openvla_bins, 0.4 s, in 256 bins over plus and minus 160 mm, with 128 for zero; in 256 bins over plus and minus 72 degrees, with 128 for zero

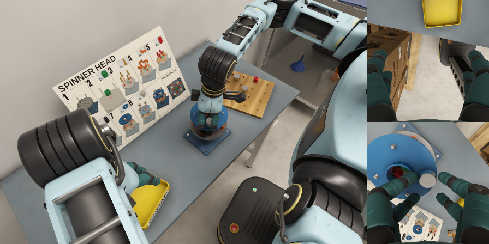R 71 -8 696, -3 56 83, -8 83 -56, 28, tips 18 -22 131, 19 22 131, -19 21 131, -19 -21 131. L -106 151 416, 5 56 82, 57 -69 44, 112, tips 19 66 131, 19 -66 131, -19 -66 131, -19 66 131. Base. Camera 739, -5 -56 -82

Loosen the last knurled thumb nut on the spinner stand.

134 123 130 133 180 203 65 128 128 128 128 128 128 128 129 128 128 128 128 128 128 128 128 128 128 255 128 128 128 128 128 128 128 128 128 128 128 128 128 128 128
